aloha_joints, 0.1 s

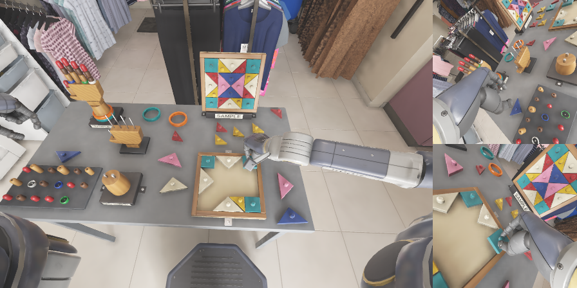R joints 51 76 -112 113 39 -50 53, 443 -104 52, 0 0 -100, 88 47 0, 3, tips 15 33 124, 16 57 126, 7 45 63, -10 42 56, -22 42 51. L joints 84 71 -48 70 87 -100 -54, 411 528 221, 0 0 -100, -82 58 0, 14, tips 15 -27 124, 15 -68 125, 7 -44 74, -10 -40 66, -21 -39 59. Torso joints 527. Base. Head 2 55. Camera 105 3 617, 57 2 -82, 3 -100 0
[1.463, 1.232, -0.846, 1.229, 1.525, -1.738, -0.943, 0.15, 0.015, -0.027, 0.124, 0.015, -0.068, 0.125, 0.007, -0.044, 0.074, -0.010, -0.040, 0.066, -0.021, -0.039, 0.059, 0.886, 1.333, -1.948, 1.968, 0.673, -0.869, 0.926, 0.03, 0.015, 0.033, 0.124, 0.016, 0.057, 0.126, 0.007, 0.045, 0.063, -0.010, 0.042, 0.056, -0.022, 0.042, 0.051, 0.527, 0.000, 0.000, 0.000, 0.033, 0.957]

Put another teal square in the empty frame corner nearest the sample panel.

[1.463, 1.232, -0.846, 1.229, 1.525, -1.738, -0.943, 0.15, 0.015, -0.026, 0.124, 0.015, -0.068, 0.125, 0.007, -0.044, 0.074, -0.010, -0.040, 0.066, -0.021, -0.039, 0.059, 0.885, 1.330, -1.945, 1.968, 0.669, -0.877, 0.933, 0.00, 0.016, 0.045, 0.121, 0.018, 0.046, 0.122, 0.007, 0.045, 0.063, -0.010, 0.042, 0.056, -0.021, 0.042, 0.051, 0.527, 0.000, 0.000, 0.000, 0.032, 0.957]
